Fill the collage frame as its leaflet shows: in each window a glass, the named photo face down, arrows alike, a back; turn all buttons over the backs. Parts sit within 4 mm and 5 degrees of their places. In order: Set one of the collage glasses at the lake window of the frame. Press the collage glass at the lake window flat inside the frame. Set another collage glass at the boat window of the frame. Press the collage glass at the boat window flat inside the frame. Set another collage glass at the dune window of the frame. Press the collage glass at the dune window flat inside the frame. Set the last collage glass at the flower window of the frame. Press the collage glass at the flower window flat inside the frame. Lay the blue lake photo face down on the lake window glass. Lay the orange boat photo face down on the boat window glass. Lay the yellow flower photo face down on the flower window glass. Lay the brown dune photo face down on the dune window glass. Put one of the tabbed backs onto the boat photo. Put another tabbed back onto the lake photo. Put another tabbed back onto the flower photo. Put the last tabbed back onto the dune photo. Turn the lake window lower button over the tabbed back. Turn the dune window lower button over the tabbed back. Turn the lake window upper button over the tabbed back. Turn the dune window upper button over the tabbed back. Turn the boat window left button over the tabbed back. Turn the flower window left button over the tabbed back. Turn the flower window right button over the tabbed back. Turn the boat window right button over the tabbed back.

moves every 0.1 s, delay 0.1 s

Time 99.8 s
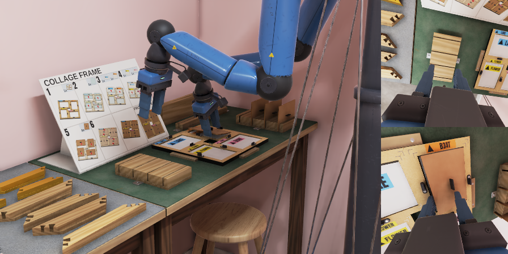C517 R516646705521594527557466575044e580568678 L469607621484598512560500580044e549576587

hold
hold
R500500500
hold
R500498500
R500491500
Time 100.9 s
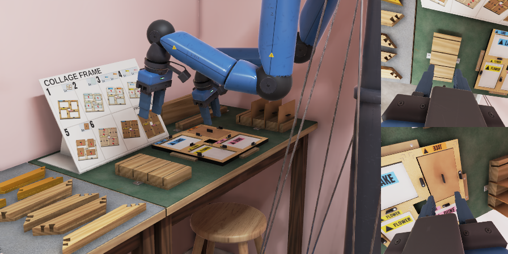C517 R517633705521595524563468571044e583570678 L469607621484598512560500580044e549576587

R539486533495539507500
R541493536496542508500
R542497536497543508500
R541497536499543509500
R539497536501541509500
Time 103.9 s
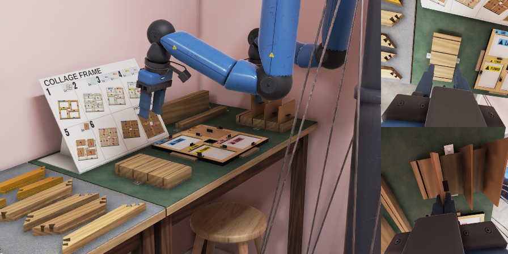C517 R558629742500600500582500443007e609575681 L469607621484598512560500580044e549576587

R477482481498469497500
R471492476498461495500
R468499473499457494500
R466502472500455495500
R466503472500455495500
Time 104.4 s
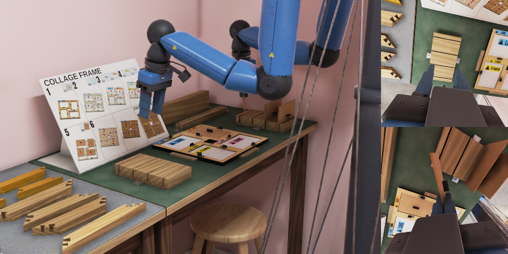C517 R543622731509600501599491506007e603574683 L469607621484598512560500580044e549576587

R465503473501455495500
R465503473502454496500
R465502474503454496500
R464503474504454497500
R463503474505454498500
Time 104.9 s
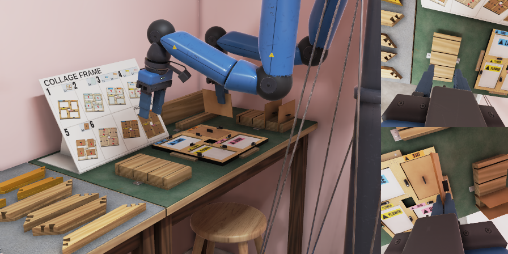C517 R524624716511598515558481579007e593573681 L469607621484598512560500580044e549576587

R463502473505455499500
R462502473505455500500
R463503473505455500500
R464504474505456501500
R466505475504459502500
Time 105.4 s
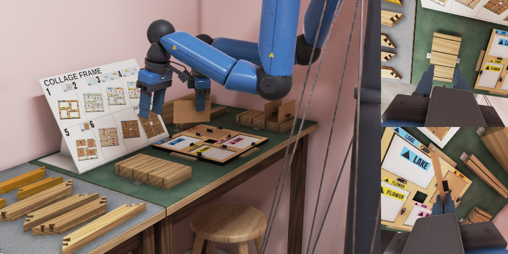C517 R505626702496596527486472595007e587571677 L469607621484598512560500580044e549576587

R472508479503467502500
R479511484502476502500
R488512492501486502500
R496511498
R501507500
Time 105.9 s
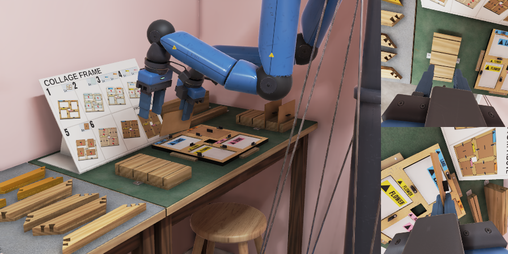C517 R491631692479594526439466572007e584570674 L469607621484598512560500580044e549576587

hold
R501500500
hold
R500501500
R500507500
R500513500500499500500
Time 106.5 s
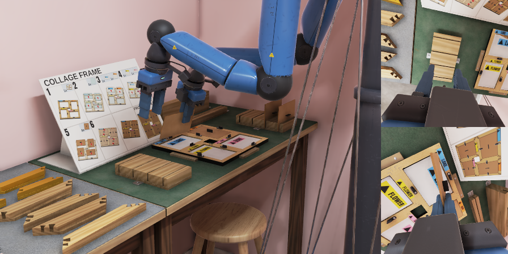C517 R492633692478594526439466572007e584570674 L469607621484598512560500580044e549576587

R499513502500497500500
R497509504500494501500
R494504507500489501500
R492501509500485500500
R492499509500488500500
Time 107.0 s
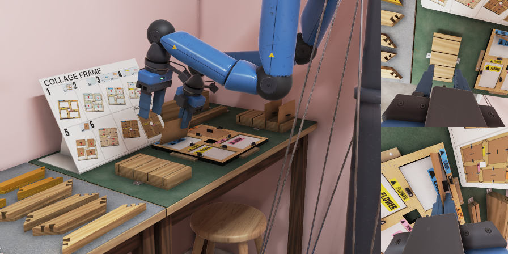C517 R490638695475594523431466563007e583570675 L469607621484598512560500580044e549576587

R494499506500493500537
hold
R499500501500499500500
hold
hold
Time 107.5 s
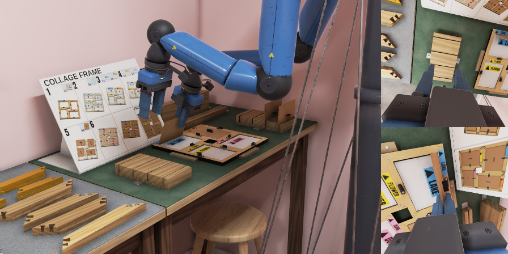C517 R487638697473594520425466556009e582569677 L469607621484598512560500580044e549576587

hold
hold
hold
R501500499
R506502495
R511504491
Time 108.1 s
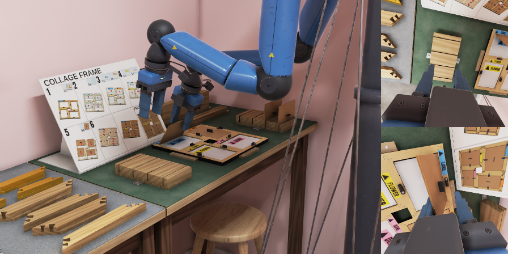C517 R488638697473594520425466556044e582569677 L469607621484598512560500580044e549576587

R515508489
R517512488
R514514490
R510514492
R508510494
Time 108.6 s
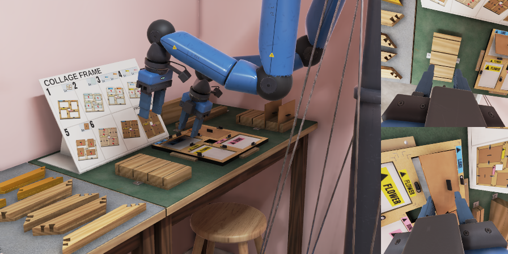C517 R495643691473594520425466556044e589572675 L469607621484598512560500580044e549576587

R506505496
R504501497
R504500497
R503500498
R502500499
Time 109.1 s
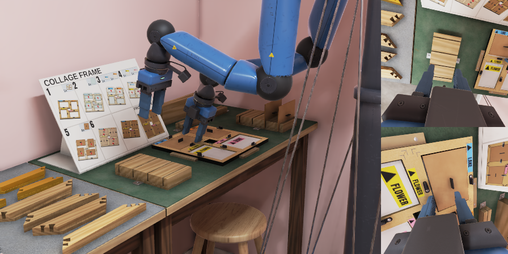C517 R498646689473594520425466556044e592573674 L469607621484598512560500580044e549576587

hold
hold
R500490500
R502479501500502500500
R511474508499513499500
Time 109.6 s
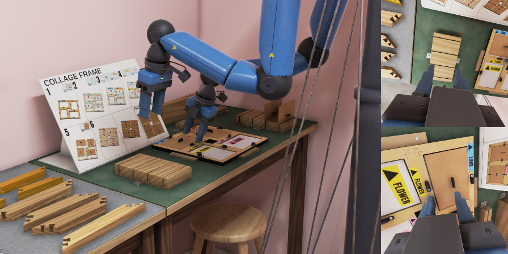C517 R499645689473594520425466556044e593573674 L469607621484598512560500580044e549576587

R521474515498526498500
R531480521497537497500
R538488525496545497500
R541493526495549498500
R542494525494550499500
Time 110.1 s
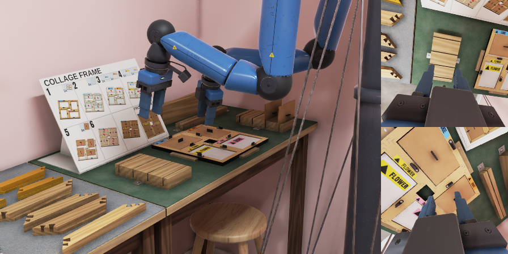C517 R511633697489596526463472588044e598574675 L469607621484598512560500580044e549576587

R541494525494550500500
R540494525495550500500
R539495524495550501500
R539494523495550502500
R539494523496549503500
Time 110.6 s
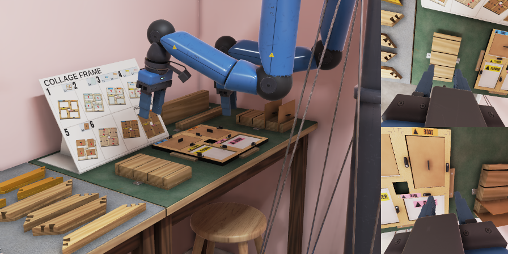C517 R533630711508598516551482584044e604575677 L469607621484598512560500580044e549576587

R537494524497549504500
R537495523498549504500
R536494523499548504500
R535494524500547505500
R533494523501545505500
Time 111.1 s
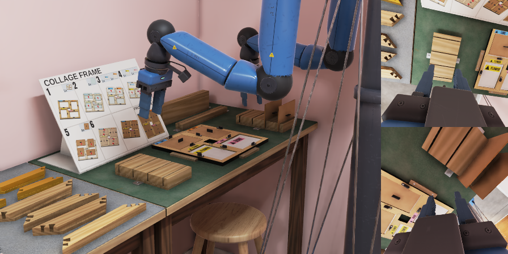C517 R554627724508600501599492509044e613576675 L469607621484598512560500580044e549576587

R528495520501539504500
R523496517502531502500
R515497512502522501500
R509499507501514501500
R505500503
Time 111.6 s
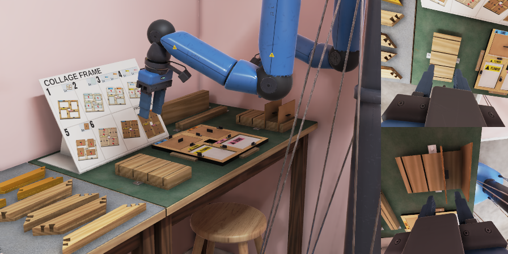C517 R568624734500600500583500445044e616576671 L469607621484598512560500580044e549576587

hold
hold
R500499500500500500500
R500501500500501500497
R500507501
R501514501
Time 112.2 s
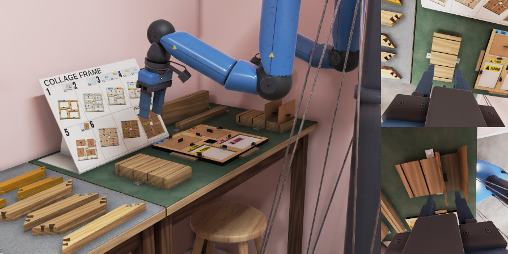C517 R569624734500600500580500440044e617576671 L469607621484598512560500580044e549576587

R501522501
R501527500501500500492
R501523500
R500515500500500500464
R500508500
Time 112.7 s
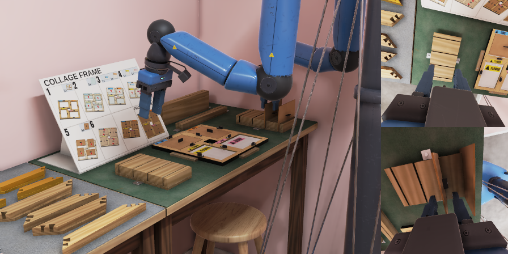C517 R569635735500600500580500440036e617576670 L469607621484598512560500580044e549576587

R500503500
R500501500
hold
hold
R500491500
R500480499
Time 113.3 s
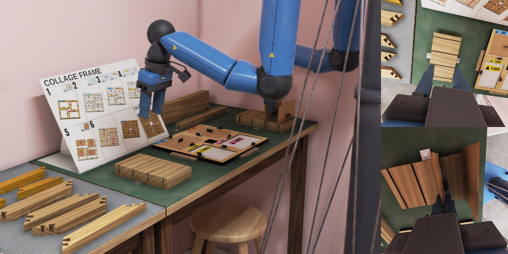C517 R569638735500600500580500440007e617576671 L469607621484598512560500580044e549576587

R497470496500498500500
R494466490499495499500
R484472475499488497500
R475483461498480496500
R469494452498475496500
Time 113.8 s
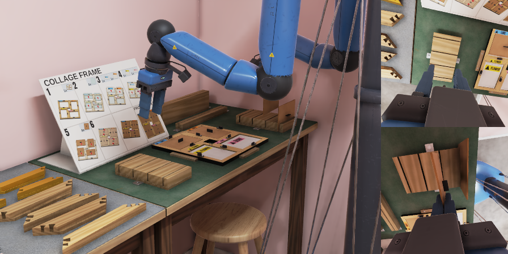C517 R566623729502600500585498448007e617576670 L469607621484598512560500580044e549576587

R466500448497473496500
R465503446497473496500
R464504446498473495500
R465505446499472495500
R465504446499472496500
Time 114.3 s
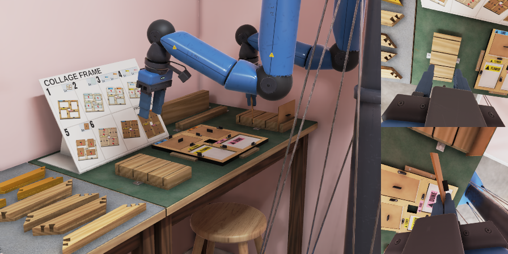C517 R548623702511599501599489494007e615576673 L469607621484598512560500580044e549576587

R465504446500472496500
R464504447501473495500
R465505450501474495500
R468506454501475496500
R474509462501480498500
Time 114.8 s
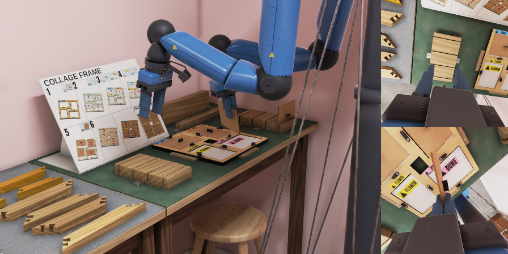C517 R529625673519598510588479543007e597574672 L469607621484598512560500580044e549576587

R481511471500485499500
R490513484500492499500
R496512494500497500500
R499507499
hold
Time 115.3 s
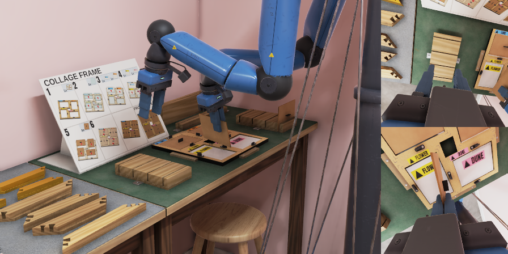C517 R520631660518597516575476562007e587571667 L469607621484598512560500580044e549576587

hold
R500500500
R500502500
R500508501
R500513501500499499500
